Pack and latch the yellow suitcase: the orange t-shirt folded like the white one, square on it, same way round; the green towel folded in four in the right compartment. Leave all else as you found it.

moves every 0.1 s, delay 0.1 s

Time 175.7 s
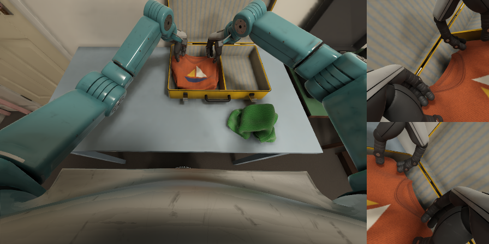C566 R535602380500600500460500592028t515525624i521568626m504569625e590555300 L498602383500600500458500409028t515475624i521432625m504432625e447569303 E501566

R501505509 L502505510e504488505
R501505508 L502505509e503488505
R501504505 L499503506
L500501502
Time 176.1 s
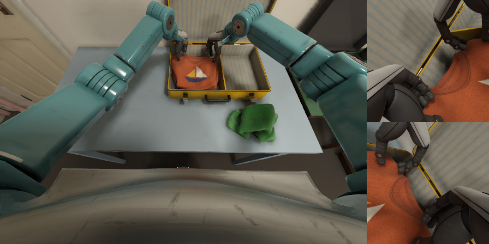C566 R536604383500600500460500592028t515525624i521568626m504569625e587556301 L499604387500600500458500409028t515475624i521432625m504432625e449565304 E501566

R500500500
hold
hold
R500501503 L501501503
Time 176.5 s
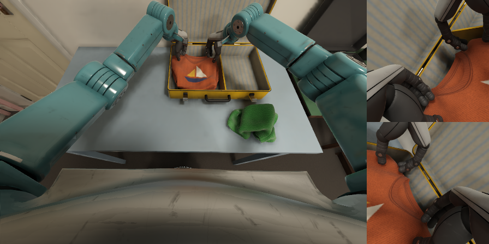C566 R536604383500600500460500592028t515525624i521568626m504569625e586556301 L499604387500600500458500409028t515475624i521432625m504432625e450564305 E501566

R500502506 L501501506
R500503507 L502502507e505488504
R500505506 L501504506e504489503
R500507503 L500505504e503493502
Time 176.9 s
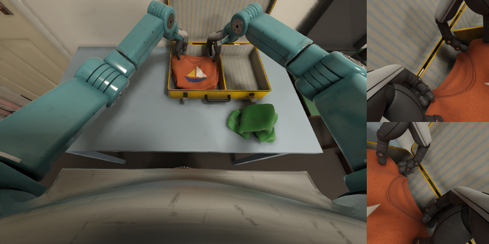C566 R536605385500600500460500592028t515525624i521568626m504569625e584556302 L499605389500600500458500409028t515475624i521432625m504432625e451561305 E501566

R499508501 L501507501e501498500
R500509500 L500508500
R500508500 L499508500
L499506500
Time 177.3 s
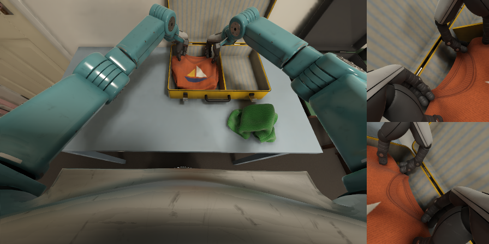C566 R536608386500600500460500592028t515525624i521568626m504569625e583557302 L499607390500600500458500409028t515475624i521432625m504432625e452560306 E501566

hold
hold
Rt500502501i500496500m500497500 Lt500497500i500503500m500502500
R501502499t500504501i500494500m500495500 L499502499t500494500i500505500m500504500e494499501
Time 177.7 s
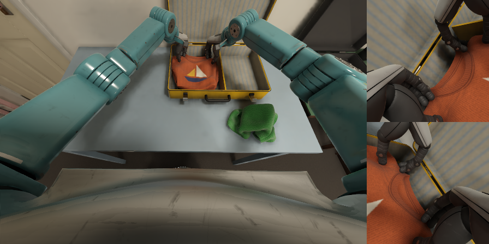C566 R536609386500600500460500592028t515526624i521568626m504568625e583557302 L499609390500600500458500409028t515475624i521432625m504432625e453560306 E501566

R501503498t500505500i500494500m500495500 Le492500501
R501503498t500506500i500494500m500494500 L499502499t500495500i500505500m500504500
R501503498t500506500i500494500m500494500 L500502499t500495500i500505500m500504500
R502503499t500506500i500494500m500494500 L499502498t500495500i500505500m500504500
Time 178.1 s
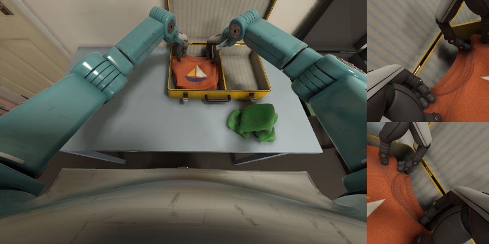C566 R536609385500600500460500592015t515531625i521560626m504561626e584558302 L499608389500600500458500409017t515470625i521439625m504437625e450560306 E501566

R502503499t500507500i500493500m500494500 Lt501494500i500505500m500504501
R502503499t500507499i500493499m500494499 L499502499t501494500i500505500m500504501
R502503498t500508499i500492499m500494499 L499502499t500493500i500506500m500505500
Rt500508499i500492498m500494499 L499502498t500493499i500506499m500506499
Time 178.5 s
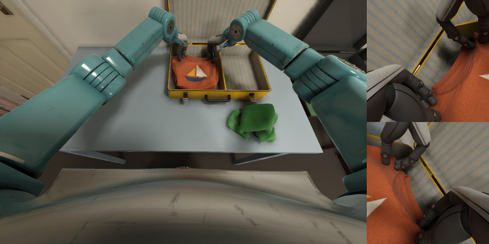C566 R536609385500600501460499592004t515535625i521554626m504555625e584558302 L499608389500600500458500409008t515466625i521444626m504442626e449561306 E501566

Rt500502499m500495500 Lt500492499i500506499m500506499
Ri499497499m500494500 Lt500492499i500505499m500505500
Rt501507499i499496499m501498499 Li500504500m500505500
Rt501512498i499493498m501498498 Lt500494499i500504499m500505500
